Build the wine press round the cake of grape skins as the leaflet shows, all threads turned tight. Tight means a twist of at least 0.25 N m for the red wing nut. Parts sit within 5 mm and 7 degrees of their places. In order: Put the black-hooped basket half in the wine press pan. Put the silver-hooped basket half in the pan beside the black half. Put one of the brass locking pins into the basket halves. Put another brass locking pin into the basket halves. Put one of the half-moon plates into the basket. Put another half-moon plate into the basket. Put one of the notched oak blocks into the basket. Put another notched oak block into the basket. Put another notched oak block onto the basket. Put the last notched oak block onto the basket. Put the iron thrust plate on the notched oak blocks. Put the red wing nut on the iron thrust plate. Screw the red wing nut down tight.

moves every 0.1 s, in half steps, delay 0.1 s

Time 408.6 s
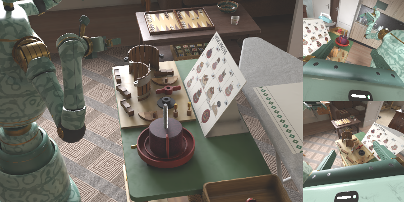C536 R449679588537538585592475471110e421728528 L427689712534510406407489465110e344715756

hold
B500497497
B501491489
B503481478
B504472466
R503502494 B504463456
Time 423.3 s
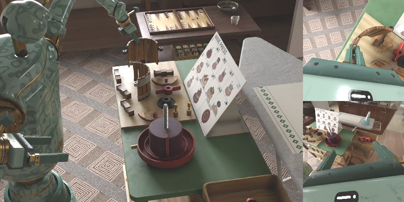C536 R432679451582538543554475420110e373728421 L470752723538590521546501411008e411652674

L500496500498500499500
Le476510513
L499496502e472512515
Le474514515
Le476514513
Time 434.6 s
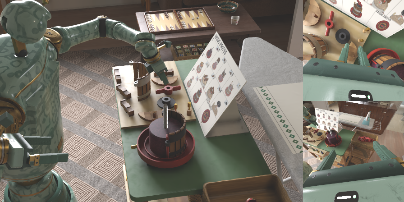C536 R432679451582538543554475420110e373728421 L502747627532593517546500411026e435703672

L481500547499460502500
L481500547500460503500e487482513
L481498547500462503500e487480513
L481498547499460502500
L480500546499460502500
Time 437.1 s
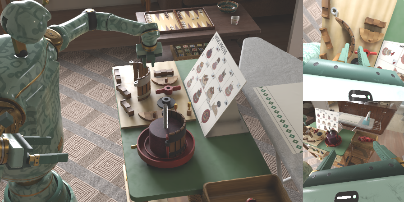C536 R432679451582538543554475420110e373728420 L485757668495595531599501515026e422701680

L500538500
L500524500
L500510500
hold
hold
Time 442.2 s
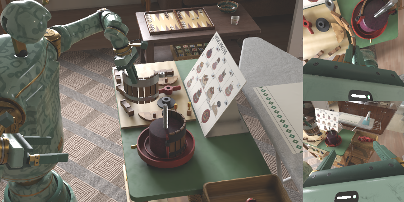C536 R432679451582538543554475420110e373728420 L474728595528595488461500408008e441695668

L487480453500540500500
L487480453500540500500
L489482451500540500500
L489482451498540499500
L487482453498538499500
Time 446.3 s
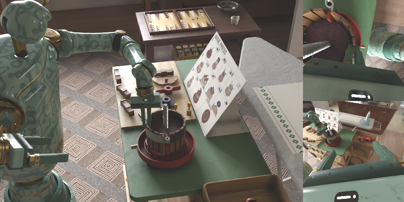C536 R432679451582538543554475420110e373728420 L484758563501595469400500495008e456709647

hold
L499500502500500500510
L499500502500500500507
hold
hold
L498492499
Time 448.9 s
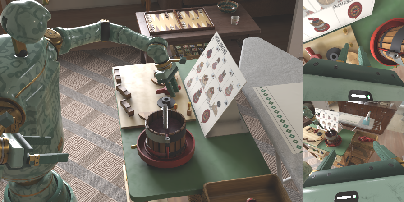C536 R432679451582538543554475420110e373728420 L514761617533593486461500408029e438709669

hold
L498504499
hold
hold
hold
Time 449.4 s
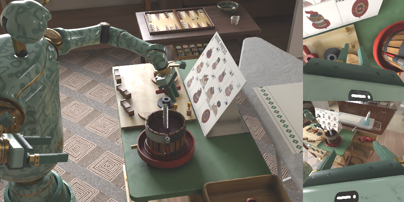C536 R432679451582538543554475420110e373728420 L514766617535593487464500407029e437711668

L501514498
L504530498
L504542498
L503544500
L500534500
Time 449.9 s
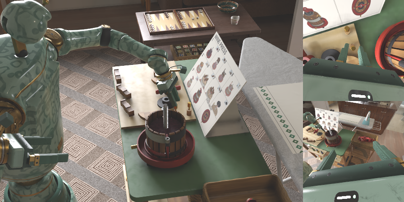C536 R432679451582538543554475420110e373728420 L515773617535593487464500407029e438714667

L497518500
hold
L500500500
hold
L500500500500502500471
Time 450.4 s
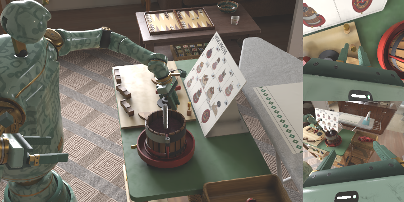C536 R432679451582538543554475420110e373728420 L515776617535593487464500407029e438715666

hold
L499498502500500500500
hold
L500490500
L500476500
L500458500
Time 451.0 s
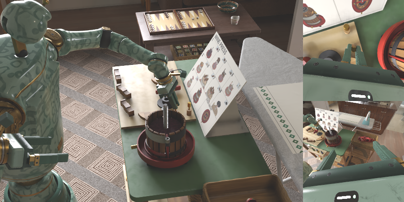C536 R432679451582538543554475420110e373728420 L515775617535593487463500407013e438714667

L497442500
L497448500
L498472499
hold
L500500500
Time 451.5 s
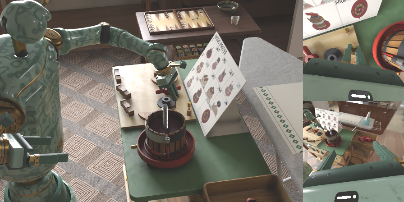C536 R432679451582538543554475420110e373728421 L515765617535593487463500407013e438710668

hold
L496490492500504500500
L492472478500510500500
L489452457500518500500
L483430436500526500500
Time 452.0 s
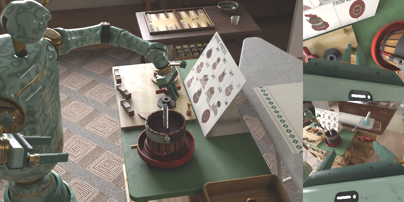C536 R432679451582538543554475420110e373728420 L514761614534593485459500409013e439709667

L481420426500532500500
L479416425500532500500
L478416424500532500500
L479416422500534500500
L479416422499534502500
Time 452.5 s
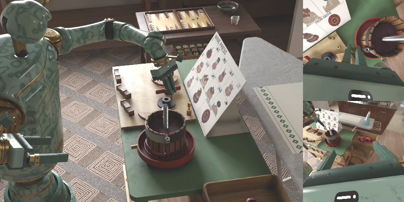C536 R432679451582538543554475420110e373728420 L509740594529593476435501424013e448701661

L479416425499532502500
L478416424500532500500
L478416424500532500500
L479426420500534500500
L481442411500534500500
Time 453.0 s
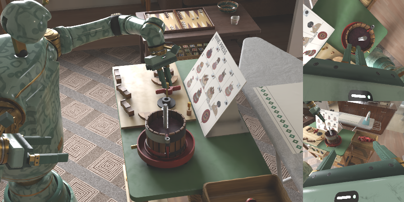C536 R432679451582538543554475420110e373728420 L504718574520593469416500446013e458689649

L486484410499532502500
L493538418499532502500
L498578433498532499500
L504596446498532499500
L505590457498526499500e507556470
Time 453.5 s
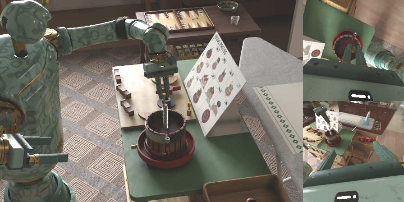C536 R432679451582538543554475420110e373728420 L501724554510593465404500474013e464693634

L503574469498518499500e505550473
L503546481e502530486
L501520493
L500504500500500500500
hold
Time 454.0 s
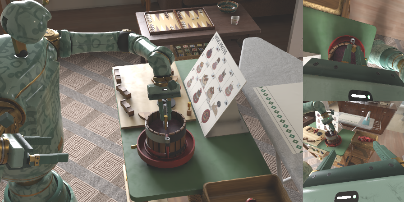C536 R432679451582538543554475420110e373728420 L502737547506593463401500485013e465700630

hold
L502504488
L504508477
L505510473
L505510475
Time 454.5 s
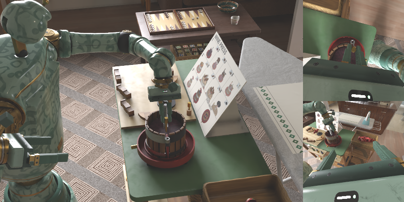C536 R432679451582538543554475420110e373728420 L503739544505593463401500485013e466701627

L503510484
L500510494
L500512500
L499514502
L499514502500502500500
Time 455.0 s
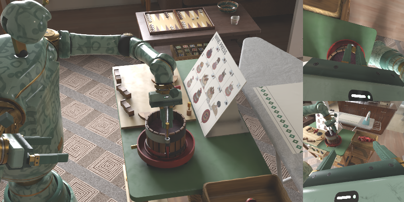C536 R432679451582538543554475420110e373728420 L503742542505593463401500485013e466702625

L499514502
L499522502
L500528500
L500530500
L499530502
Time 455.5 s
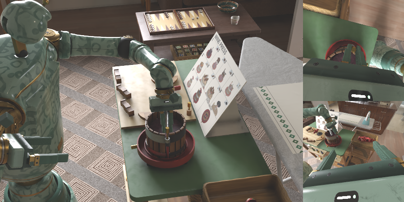C536 R432679451582538543554475420110e373728420 L503748542505593463401500486013e465706625

L499526502
L499520502
L499514502
L499508502
L500502500
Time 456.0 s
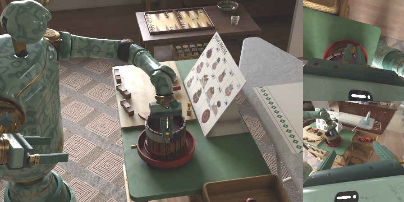C536 R432679451582538543554475420110e373728420 L503753542505593463401500486013e465709625

hold
hold
L499500502500500500510
L499500502500500500508
hold
